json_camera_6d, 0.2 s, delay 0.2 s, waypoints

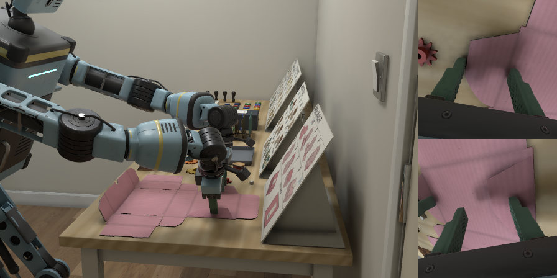R 17 167 1399, 7 72 70, -11 70 -71, 55. L 40 140 1571, -1 99 15, -14 15 -98, 56. Base. Camera 533, 0 -97 -24
{"right": {"position": [0.017, 0.167, 1.399], "rotation": [0.992, 0.030, -0.126, -0.111, 0.698, -0.708], "gripper": 0.055}, "left": {"position": [0.040, 0.140, 1.571], "rotation": [0.991, 0.031, -0.132, -0.135, 0.151, -0.979], "gripper": 0.056}, "base": [0.000, 0.000, 0.000]}

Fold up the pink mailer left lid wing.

{"right": {"position": [0.016, 0.176, 1.402], "rotation": [0.992, 0.032, -0.122, -0.109, 0.706, -0.699], "gripper": 0.056}, "left": {"position": [0.041, 0.143, 1.566], "rotation": [0.992, 0.034, -0.122, -0.125, 0.108, -0.986], "gripper": 0.056}, "base": [0.000, 0.000, 0.000]}
